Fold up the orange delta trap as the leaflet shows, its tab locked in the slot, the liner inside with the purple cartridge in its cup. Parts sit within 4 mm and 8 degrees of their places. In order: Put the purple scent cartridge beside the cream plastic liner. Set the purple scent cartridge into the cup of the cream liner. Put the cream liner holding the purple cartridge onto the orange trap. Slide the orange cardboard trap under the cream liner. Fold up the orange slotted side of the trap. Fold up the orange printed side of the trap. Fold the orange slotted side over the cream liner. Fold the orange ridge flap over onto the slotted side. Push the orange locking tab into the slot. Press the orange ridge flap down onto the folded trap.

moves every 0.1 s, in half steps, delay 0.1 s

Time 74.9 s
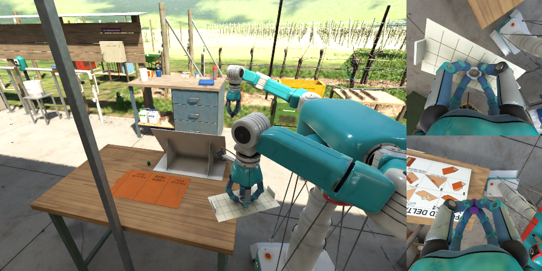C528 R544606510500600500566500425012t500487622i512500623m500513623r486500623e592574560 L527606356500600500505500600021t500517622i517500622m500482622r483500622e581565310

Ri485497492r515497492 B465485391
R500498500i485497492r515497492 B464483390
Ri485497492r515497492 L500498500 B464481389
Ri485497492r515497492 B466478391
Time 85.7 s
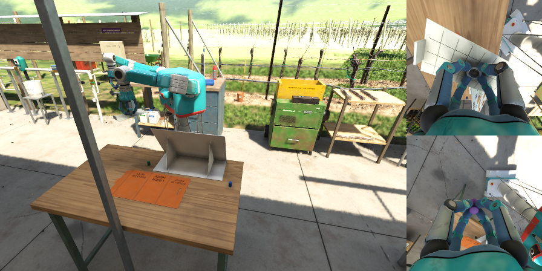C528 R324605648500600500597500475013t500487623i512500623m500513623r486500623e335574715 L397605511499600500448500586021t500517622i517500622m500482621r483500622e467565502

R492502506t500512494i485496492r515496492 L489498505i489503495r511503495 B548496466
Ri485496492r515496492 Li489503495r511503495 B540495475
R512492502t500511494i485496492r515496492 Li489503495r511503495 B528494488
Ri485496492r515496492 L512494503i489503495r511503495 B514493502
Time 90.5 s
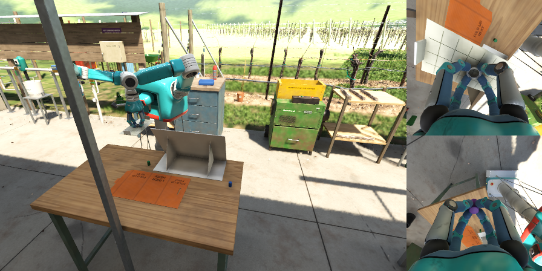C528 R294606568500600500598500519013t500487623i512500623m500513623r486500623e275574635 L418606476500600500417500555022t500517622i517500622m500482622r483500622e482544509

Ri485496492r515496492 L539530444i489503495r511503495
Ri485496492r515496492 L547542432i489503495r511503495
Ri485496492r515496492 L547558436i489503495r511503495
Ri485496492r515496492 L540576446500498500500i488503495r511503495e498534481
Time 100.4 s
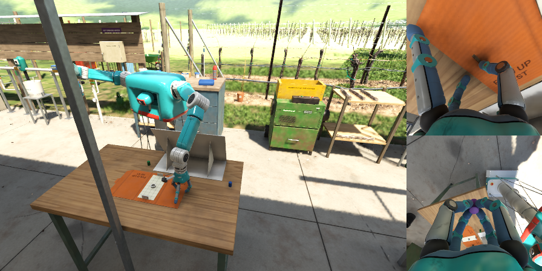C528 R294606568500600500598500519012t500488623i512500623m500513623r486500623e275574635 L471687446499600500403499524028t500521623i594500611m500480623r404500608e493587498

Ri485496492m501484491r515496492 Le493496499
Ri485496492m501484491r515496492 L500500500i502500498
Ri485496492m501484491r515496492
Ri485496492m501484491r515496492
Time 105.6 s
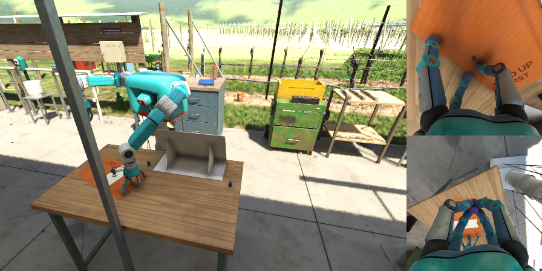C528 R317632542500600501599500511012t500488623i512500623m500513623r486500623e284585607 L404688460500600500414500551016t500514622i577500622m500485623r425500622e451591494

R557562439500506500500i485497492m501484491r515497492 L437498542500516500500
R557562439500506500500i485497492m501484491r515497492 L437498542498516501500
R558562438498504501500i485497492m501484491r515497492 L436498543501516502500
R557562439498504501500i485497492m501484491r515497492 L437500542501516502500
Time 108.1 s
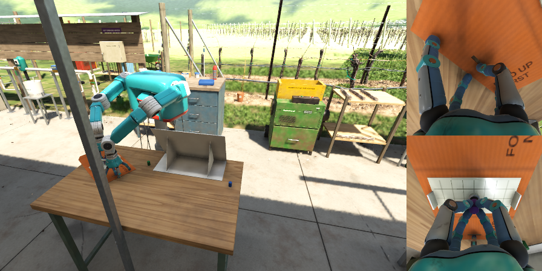C528 R348681508500600500600500499012t500488623i512500623m500513623r486500623e327611577 L374688479500600500430500571016t500514622i577500622m500485623r425500622e430593502

R501508502i485497492m501484491r515497492
R500508500i485497492m501484491r515497492
R500508500i485497492m501484491r515497492
R500508500i485497492m501484491r515497492
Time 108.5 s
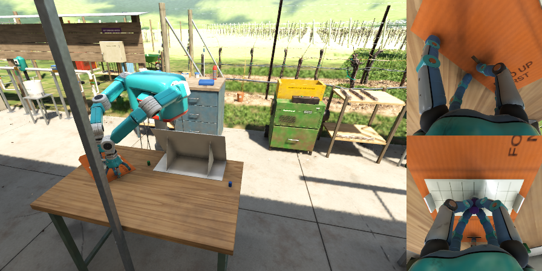C528 R348683508500600500600500499012t500488623i512500623m500513623r486500623e328612577 L374688479500600500430500571016t500514622i577500622m500485623r425500622e430593502

R501510502i485497492m501484491r515497492
R501508502i485497492m501484491r515497492
R501496502i485497492m501484492r515497492 L501498502500500500500
Ri485497492m501484492r515497492
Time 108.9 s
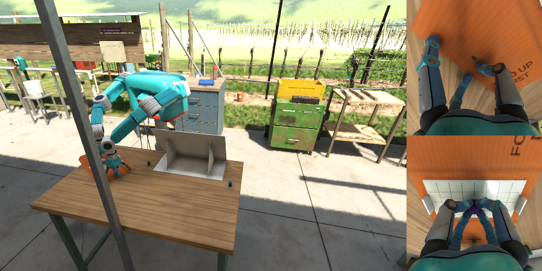C528 R348685508500600500600500499012t500488623i512500623m500513623r486500623e329613577 L374688479500600500430500571016t500514622i577500622m500485623r425500622e430593502

Ri485497492m501484491r515497492
R501498502i485497492m501484491r515497492
Ri485497492m501484491r515497492 L502498499
Ri485497492m501484491r515497492
Rt500508495i489498494m501488493r511498494
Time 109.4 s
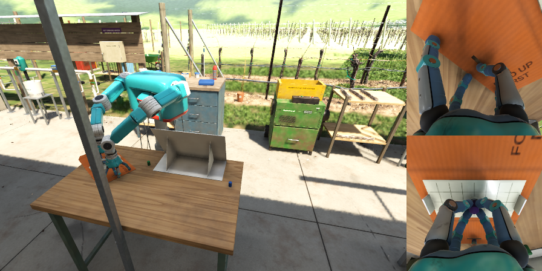C528 R348684508500600500600500499012t500488623i512500623m500513623r486500623e329613577 L374688479500600500430500571016t500514622i577500622m500485623r425500622e430593502

Rt500503498i496499498m500496498r504499498
Rt500499500i501500500m500501500r499500500
Rt500498500i502500500m500502500r498500500
Rt500497500i503500500m500503500r497500500
Rt500496500i504500500m500504500r496500500
Rt500492500i509500500m500508500r492500500
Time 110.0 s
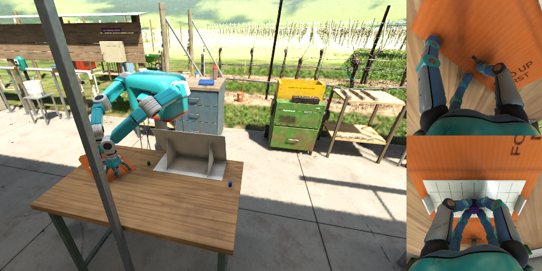C528 R348684508500600500600500499017t500485623i514500623m500516623r484500623e329613577 L374688479500600500430500571016t500514622i577500622m500485623r425500622e430593502

Rr494500500
Rm500505500
hold
R501492502
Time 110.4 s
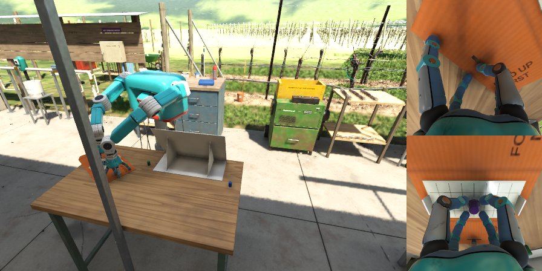C528 R348685508500600500600500499032t500478623i522500623m500522623r478500623e329613577 L374688479500600500430500571016t500514622i577500622m500485623r425500622e430593502

R501470502504500500500
R503448503506500499500
R510438513509500501500
R516440532511500500500
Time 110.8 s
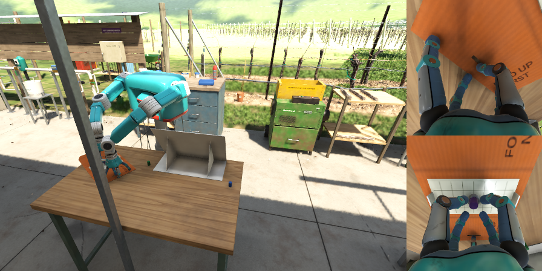C528 R348679509500600502600500499033t500477623i523500623m500523623r477500623e329610576 L374688479500600500430500571016t500514622i577500622m500485623r425500622e430593502

R530462559513498499500
R542490584515500500500
R548504597515500500500e457514523
R550506596513500501500e467512519
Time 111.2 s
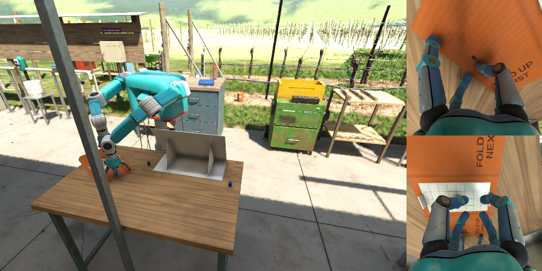C528 R354671521500599512600500500033t500477623i523500623m500523623r477500623e320609579 L374688479500600500430500571016t500514622i577500622m500485623r425500622e430593502

R550506596513500499500
R547506591513500499500
R539504575513498499500
R526502552509498501500
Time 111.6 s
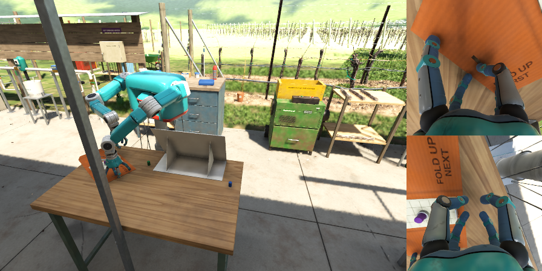C528 R364673541500598520600500500033t500477623i523500623m500523623r477500623e314612583 L374688479500600500430500571016t500514622i577500622m500485623r425500622e430593502

R514500527504500500500
hold
R501498502
hold
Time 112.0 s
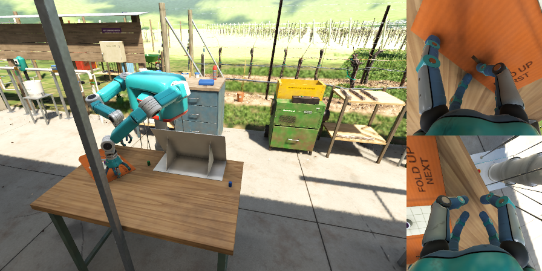C528 R368674548500597524600500500033t500477623i523500623m500523623r477500623e313614584 L374688479500600500430500571016t500514622i577500622m500485623r425500622e430593502

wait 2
Rt500497501i504500501m500502501r496500502
Rt500485505i515500503m500514504r485500504
Rt500469505i549500500m500532504r451500500
Rt500460501i558500492m500542500r442500492
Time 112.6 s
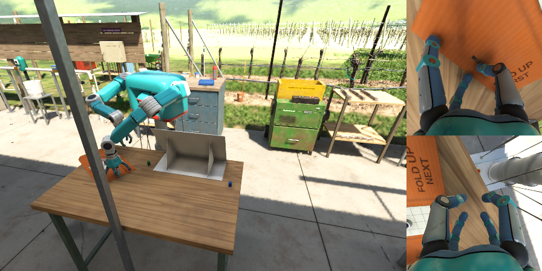C528 R368674548500597524600500500048t500469626i531500625m500530626r469500626e313614584 L374688479500600500430500571016t500514622i577500622m500485623r425500622e430593502

Rt500465496i551500487m500538496r450500487
Rr471500487
Rt500490497i513500492m500511497r487500493
Ri510500492r489500492
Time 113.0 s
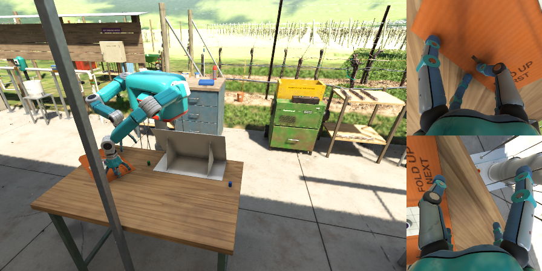C528 R368674548500597524600500500126t500430624i587500616m500570624r414500616e313614584 L374688479500600500430500571016t500514622i577500622m500485623r425500622e430593502

R501496502i508500493r492500493
R501502502t500510500m500492500
R500512500t500512500m500488500
R502522499t500511499
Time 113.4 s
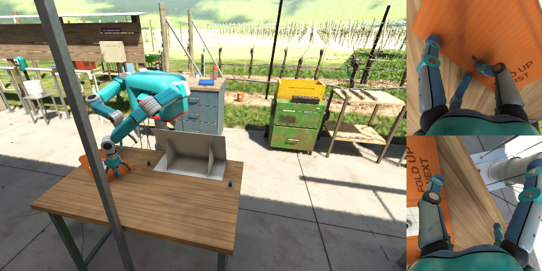C528 R368674548500597524600500500122t500433624i595500609m500568624r407500612e313614584 L374688479500600500430500571016t500514622i577500622m500485623r425500622e430593502

R502528499t500508499m500490499
R502528499t500506500m500490500
R501524502t500505500m500489500
R501518502499502498500t500505500m500488500
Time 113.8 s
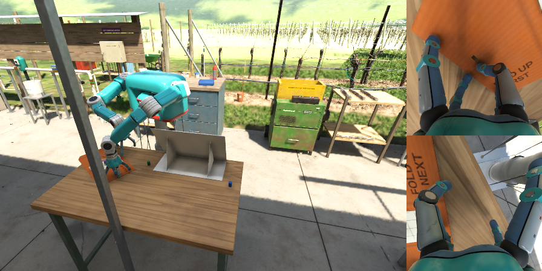C528 R368681548500597525600500500098t500444623i596500608m500555623r407500612e315617584 L374688479500600500430500571016t500514622i577500622m500485623r425500622e430593502

R500516500t500506500m500489499
R500514500t500507500m500489496
R503512501t500508500m500488492
R502510504t500508500m500487489
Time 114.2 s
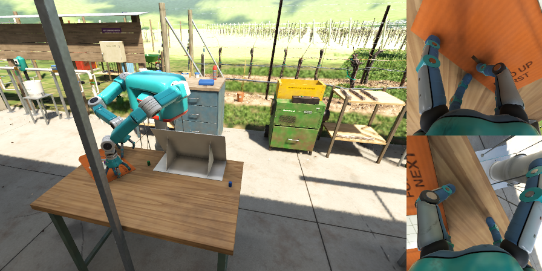C528 R368685548501597524600499499077t500451623i596500608m500541621r407500612e315620585 L374688479500600500430500571016t500514622i577500622m500485623r425500622e430593502

R501510506t500508498m500495495
R501508506t500508494m500496495
R501510506t500510491
R501512506t500510491m500500499
